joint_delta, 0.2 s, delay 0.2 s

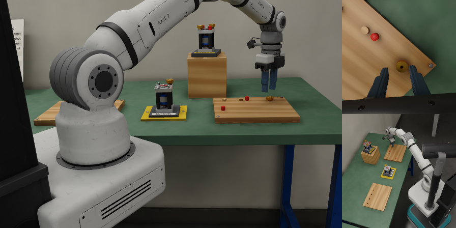R joints 6 58 57 0 65 -86, 766 -75 70, 0 1 -100, 98 -17 0, 36. Torso joints 522. Base. Camera -334 -542 383, 72 61 -33, 63 -78 -4

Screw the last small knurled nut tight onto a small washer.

R502510485495503453500 B500500500
